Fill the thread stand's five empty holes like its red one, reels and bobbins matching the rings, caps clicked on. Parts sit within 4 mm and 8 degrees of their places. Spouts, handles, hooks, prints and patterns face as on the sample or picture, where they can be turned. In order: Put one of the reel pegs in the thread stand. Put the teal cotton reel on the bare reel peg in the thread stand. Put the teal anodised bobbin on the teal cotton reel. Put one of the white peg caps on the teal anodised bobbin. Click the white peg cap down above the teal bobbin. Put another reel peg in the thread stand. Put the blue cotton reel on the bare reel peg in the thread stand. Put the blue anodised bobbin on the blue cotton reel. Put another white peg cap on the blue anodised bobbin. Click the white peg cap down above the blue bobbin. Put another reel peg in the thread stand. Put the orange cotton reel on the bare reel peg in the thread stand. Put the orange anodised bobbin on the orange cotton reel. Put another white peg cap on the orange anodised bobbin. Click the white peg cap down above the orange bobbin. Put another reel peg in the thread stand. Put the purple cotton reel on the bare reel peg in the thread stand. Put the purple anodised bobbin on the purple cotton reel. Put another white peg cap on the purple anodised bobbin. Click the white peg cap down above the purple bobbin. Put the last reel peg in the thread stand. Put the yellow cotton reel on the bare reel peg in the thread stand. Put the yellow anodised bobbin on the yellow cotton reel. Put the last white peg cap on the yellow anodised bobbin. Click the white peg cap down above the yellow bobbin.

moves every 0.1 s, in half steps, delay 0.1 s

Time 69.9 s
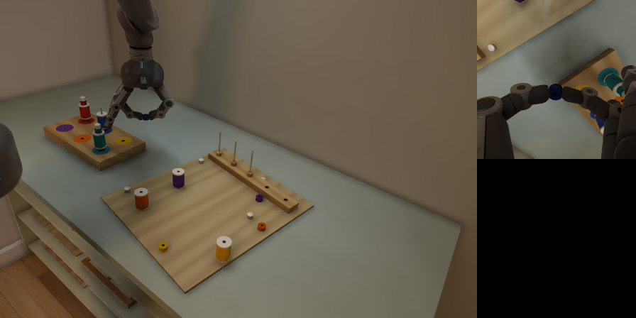C532 R439612476500600500402500479015t500479657i530601674m500517659r470596676e438472406

R414476560e445508532
R412478561e443510533
R412480561e449516532
R412486561502500499500e452524533
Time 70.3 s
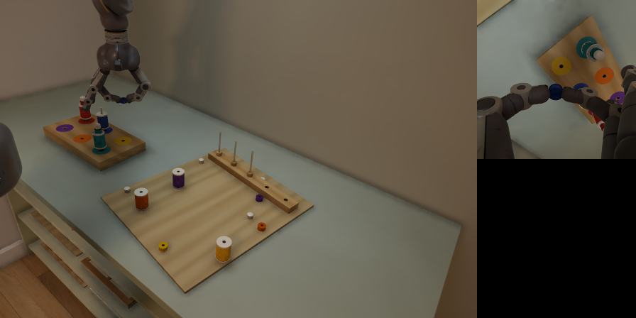C532 R420607489500600500402500478015t500479657i530601674m500517659r470594676e427474413

R413502558
R418520555
R439542542
R461558528
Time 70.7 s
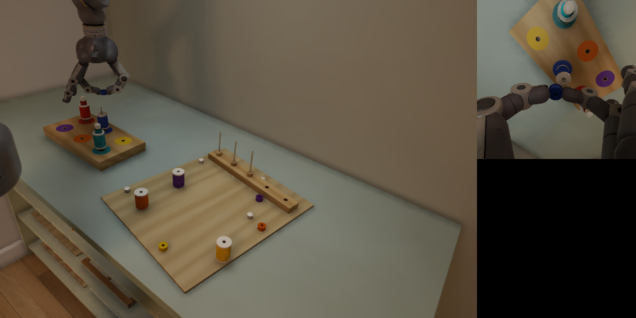C532 R402609502501600500402501479015t500479657i530601674m500517659r470594676e416481421

R483552514
R496534505
R500514500
hold
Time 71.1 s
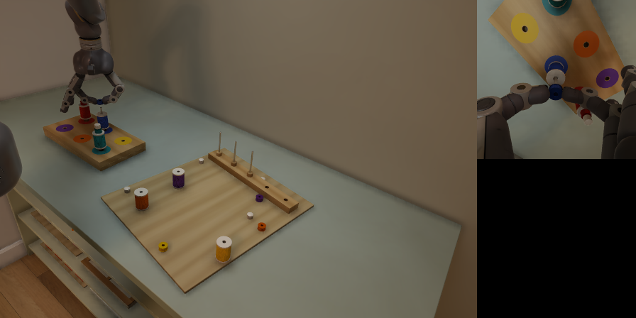C532 R398618505500600500402500479015t500479657i530601674m500517659r470594676e413490426

R502500499500500500500
hold
hold
R502510499
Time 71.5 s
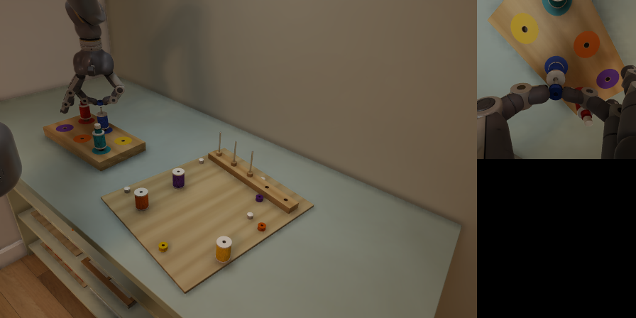C532 R398618505500600500402501479015t500479657i530601674m500517659r470594676e413491426

R501518497
R502522499
R500522500t500504498m500493497
R500524500t500501499m500497499
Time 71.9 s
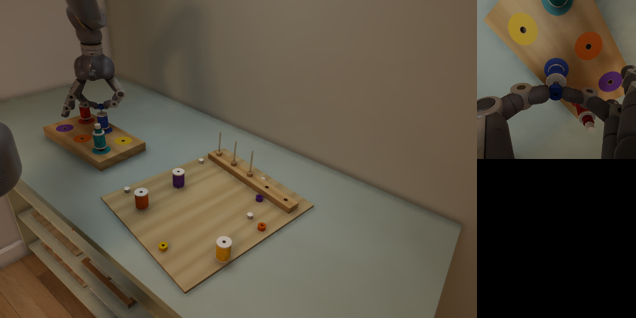C532 R398622504500600500402500479015t500479657i530601674m500517659r470594676e413493427

R500526500t500499500m500501500
R500516500t500498500m500502500
Rt500497500m500503500
Rt500496500m500504500
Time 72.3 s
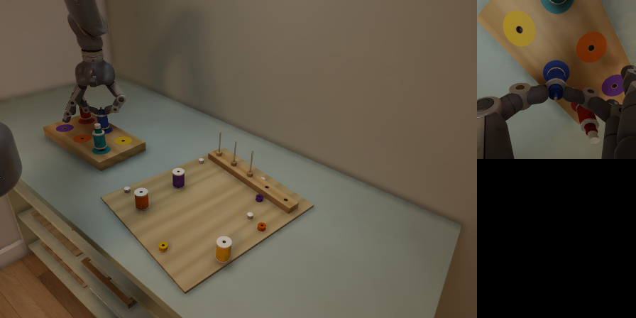C532 R398626505500600500402500479018t500477657i530601674m500519660r470594676e413496428

hold
Rt500499500
R500496500
R500480500
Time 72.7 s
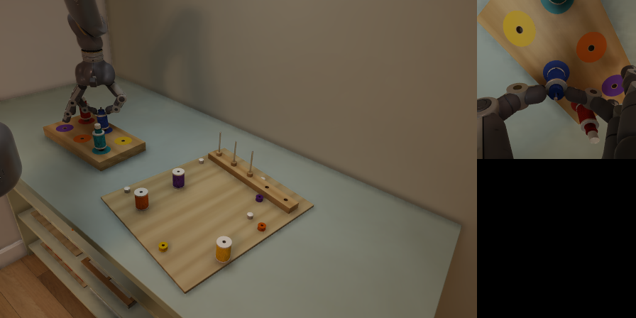C532 R398626504500600500402501479024t500474657i530601674m500522660r470594676e413496428

R502460499i500510494m500501500r500513494
R510432493i500514491r500517491
R520416482i500513491r500517490
R546426466t500500501i500511491r500516489
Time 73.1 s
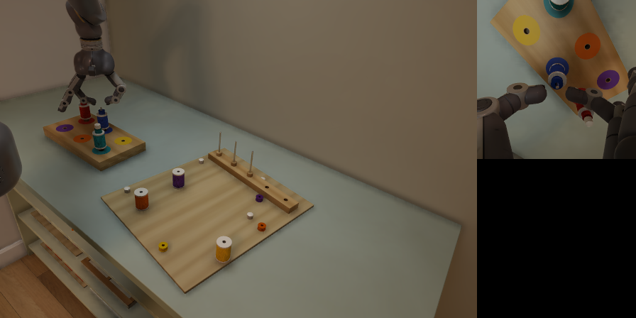C532 R399615504501600501402501478025t500474657i530611668m500523660r470607670e413490426

R569452451498502501500i500511491r500514490
R582482442i500509493r500510492
R587502437498502501500i500506495r500505495
R586514436
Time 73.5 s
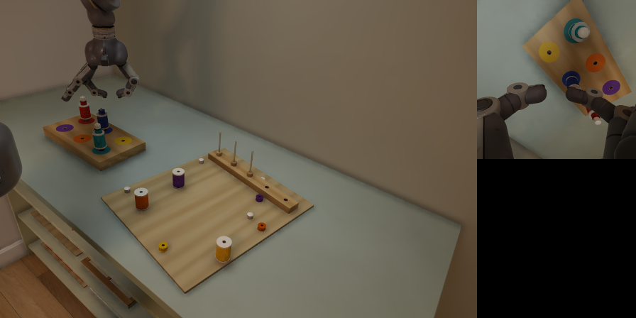C532 R415607492500600500402500479025t500474658i530623658m500523660r470622659e421477416

R587518437500502500500i500501499r500502498
R587520437
R588520437500502500500
R587520437498502501500
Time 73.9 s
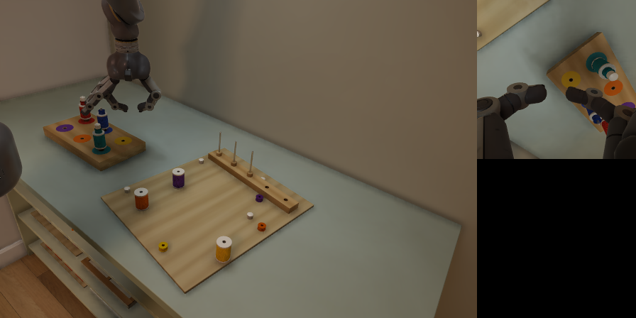C532 R434611478500600501402500481025t500474658i530625657m500523660r470625657e432472409

R587520437
R587520437499502498500
R587520437499504498500
R584520437
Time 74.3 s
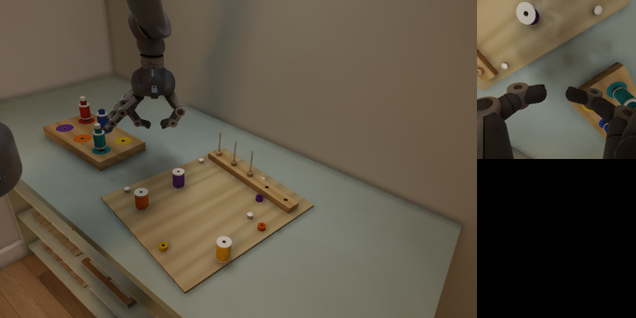C532 R453615464500600500402500482025t500474658i530625657m500523660r470625657e443471402

R586522436
R587522437500502500500
R587520437
R587520437500502500500
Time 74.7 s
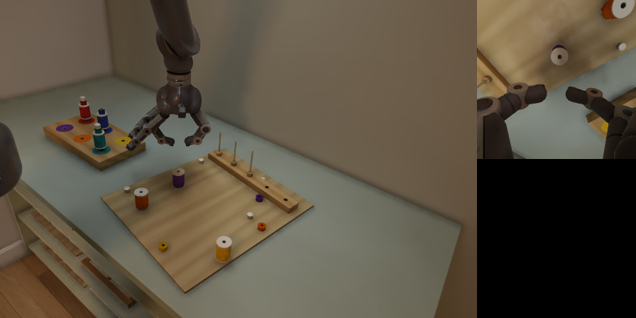C532 R472620450500600500401500484025t500474658i530625657m500523660r470625657e453472395

R587520437500502500500
R587522437500502500500
R587520437
R587520437500502500500
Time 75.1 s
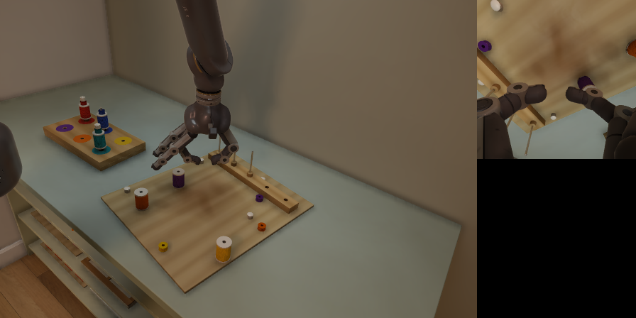C532 R491625436499600500401499485025t500474658i530625657m500523660r470625657e464475386

R587520437e537522464
R586522436499502498500e536524465
R581524440499502498500e539528463
R570534449
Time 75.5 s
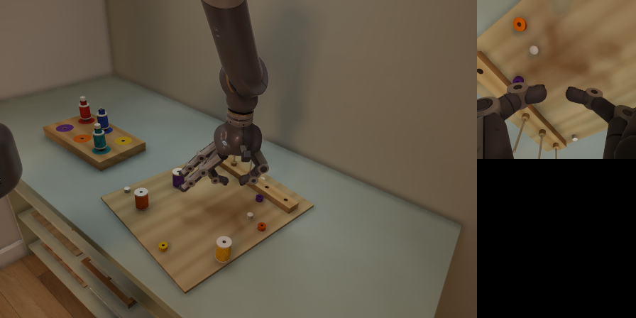C532 R510629423499600500401499486025t500474658i530625657m500523660r470625657e474480377

R554544462500502500500
R530540479
R511530492
R501516497
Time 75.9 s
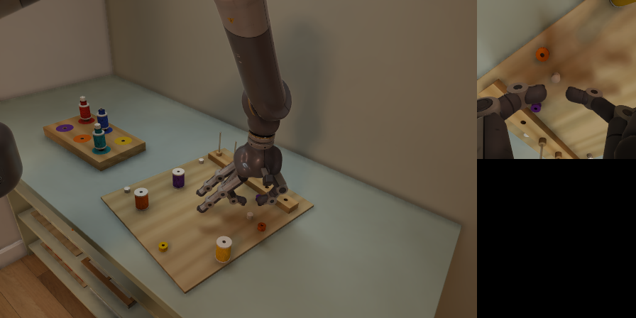C532 R520638415499600500401499487025t500474658i530625657m500523660r470625657e481488371

hold
hold
R498518501501500497500
R498540501t500504500m500496500
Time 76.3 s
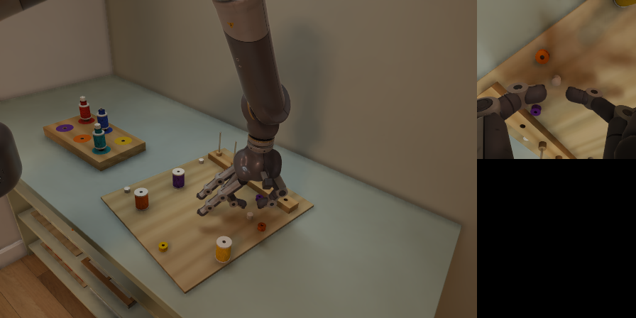C532 R520640415500600500401500487025t500474658i530625657m500523660r470625657e482490372

R498544501t500505500
R500534500t500505500m500495500
R500518500t500504500m500495500
Rt500503500m500495500
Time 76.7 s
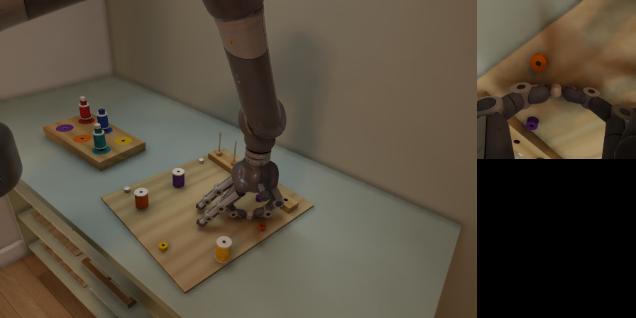C532 R519648415500600500401500487016t500479658i530625657m500519660r470625657e484496374

Rt500503500m500495500
R499500498t500500499m500498499r500499501
Rt500504497i500494505m500493496r500496504
Rt500507495i500493506m500488492r500493506
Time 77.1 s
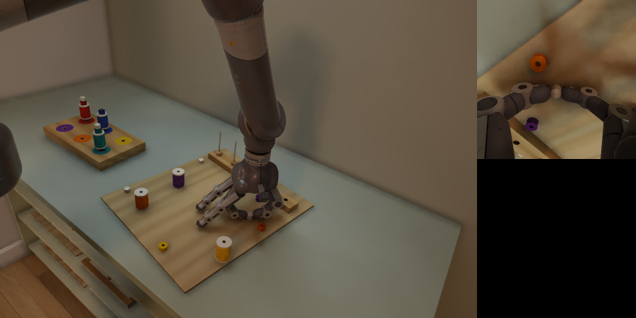C532 R519648415500600500401500487013t500480658i530625657m500516660r470624657e484496374

R500496500t500508495i500493506m500487492r500493506
R498480501t500509495i500492506m500486493r500492506
R493460504t500509496i500492506m500487494r500492506
R477440517i500492506r500492506
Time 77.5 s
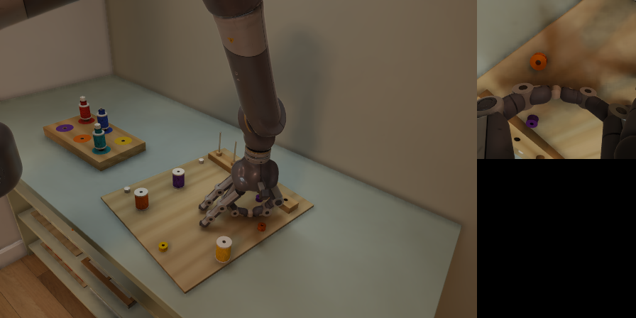C532 R519644416500600500401500487010t500481657i530614666m500514659r470614665e482492374

R456430533i500492505r500492505
R437438548t500508496i500492505m500486493r500492505
R424454557i500492505r500492505
R417468561i500492504r500492505
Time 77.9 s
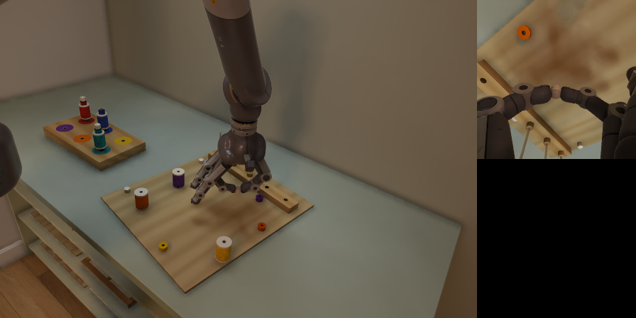C532 R508632423501600501401501487010t500481657i530606671m500515659r470606671e476483376

R415474562
R415478562
R415478562i500496502
R415476562
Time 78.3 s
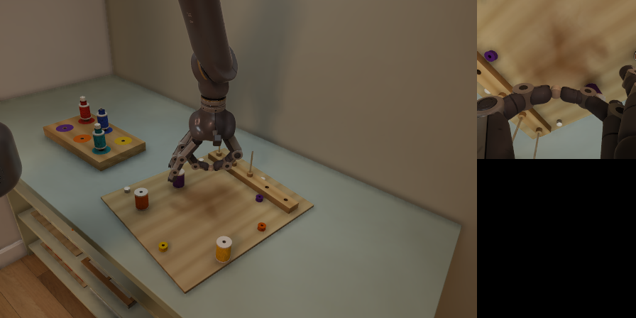C532 R490626437501600500401501487010t500481657i530598675m500515659r470599675e466476385

R415476562e445482541
R413476563
R416476563
R415478562
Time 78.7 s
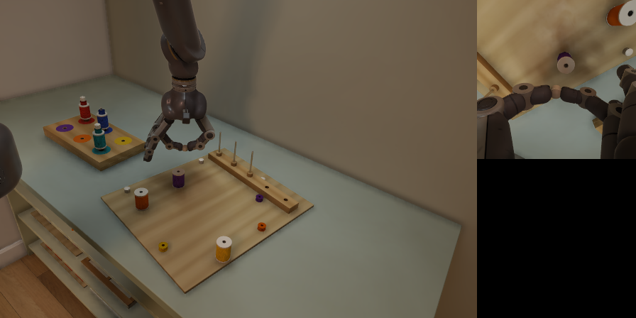C532 R471621451501600500401501487010t500481657i530595676m500515659r470599675e454472394

R415476562
R415476562
R415476562
R415478562
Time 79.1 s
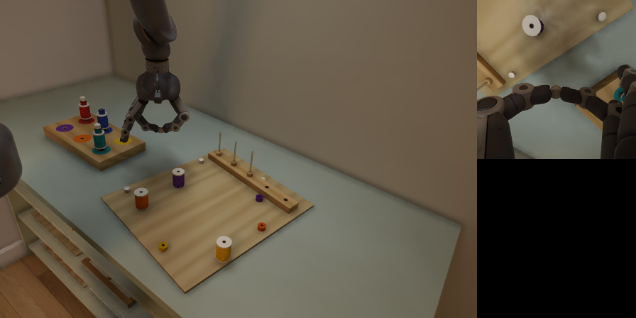C532 R452616465501600500401501487010t500481657i530595676m500515659r470599675e443470401

R415478562
R415476562
R416476563
R416476563
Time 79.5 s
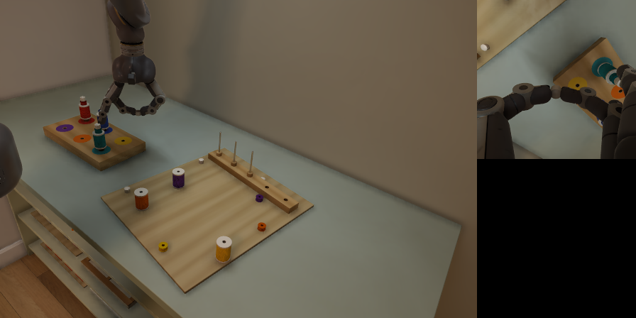C532 R434610478500600500401500487010t500481657i530595676m500515659r470599675e433471408

R415478562
R415480562
R415486562
R417500561
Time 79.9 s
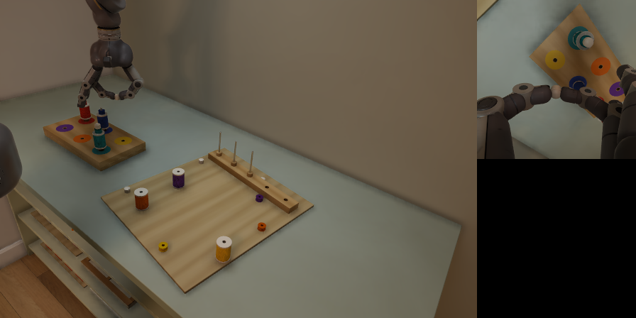C532 R415606492501600500401501487010t500481657i530595676m500515659r470599675e423475414

R421518556
R440542544
R462558530
R483552514
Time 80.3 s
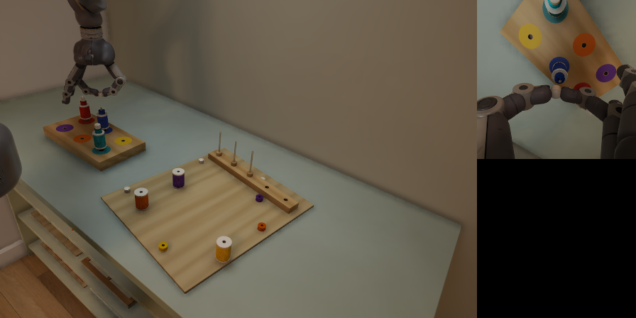C532 R399612503501600499401501487010t500481657i530595676m500515659r470599675e414485423

R497534504
R500514500
hold
hold
